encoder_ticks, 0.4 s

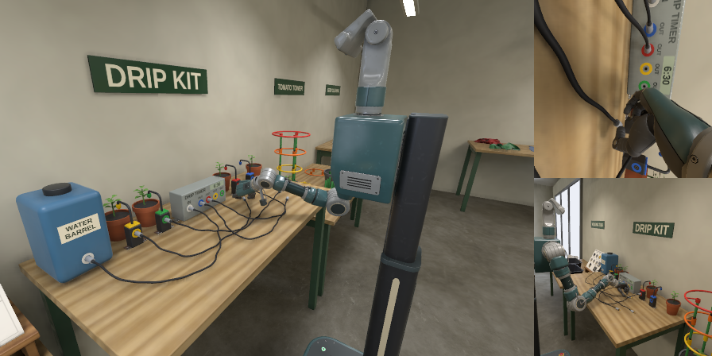R joints 16 15 -22 101 -12 -63 -23, 608 -168 20, 40 -60 -70, 83 56 -1, 15, tips 17 26 107, 17 68 108, 7 44 74, -10 40 66, -21 40 60. Torso joints 742. Base. Camera -80 774 513, 48 -82 -31, -86 -52 2
2226,2216,1795,3200,1911,1329,1791,15,17,26,107,17,68,108,7,44,74,-10,40,66,-21,40,60,742,0,0,2048

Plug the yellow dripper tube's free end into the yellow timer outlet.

2240,2253,1802,3214,1988,1338,1747,15,17,26,107,17,68,108,7,44,74,-10,40,66,-22,40,60,742,0,0,2048
